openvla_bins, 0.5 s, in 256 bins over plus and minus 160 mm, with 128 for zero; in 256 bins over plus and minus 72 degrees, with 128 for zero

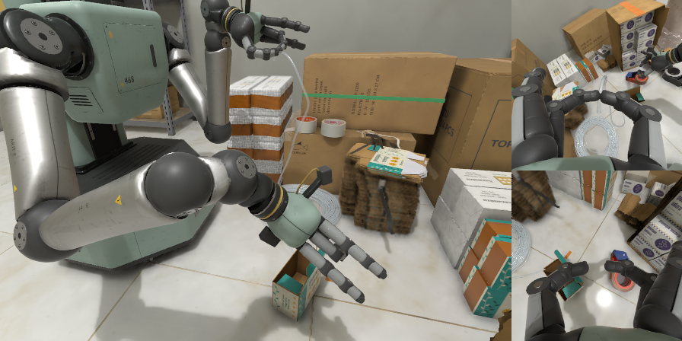R 139 130 455, 74 52 42, 27 34 -90, 21, tips 0 -20 129, 23 102 129, 0 18 130, -23 102 129. L 58 -281 602, 71 63 -32, -70 61 -37, 0, tips 0 14 130, 23 -80 144, 0 -2 132, -23 -80 144. Camera 603, -3 -89 -46

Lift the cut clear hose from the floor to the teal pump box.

128 128 128 128 128 128 43 128 128 128 128 128 128 128 128 128 128 128 128 128 128 128 128 128 128 0 128 128 128 128 128 128 128 128 128 128 128 128
